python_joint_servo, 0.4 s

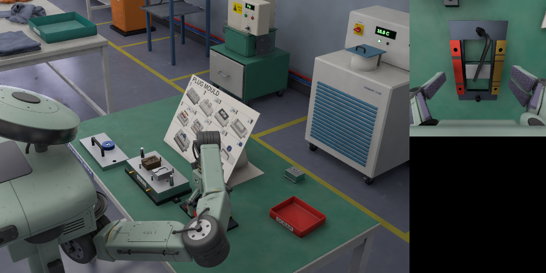R joints 62 105 -73 118 -69 97 -29, 627 4 38, 0 0 -100, 100 -1 0, 120. Torso joints 506. Base. Camera -38 -960 984, 48 72 -50, 83 -56 0
arm.servo_j([1.074, 1.830, -1.279, 2.060, -1.205, 1.695, -0.514])
arm.gripper.move(0.120)
torso.move(0.506)
base.move(0.000, 0.000, 0.000)

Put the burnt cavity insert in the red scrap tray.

arm.servo_j([1.052, 1.916, -1.173, 1.961, -1.095, 1.780, -0.513])
arm.gripper.move(0.080)
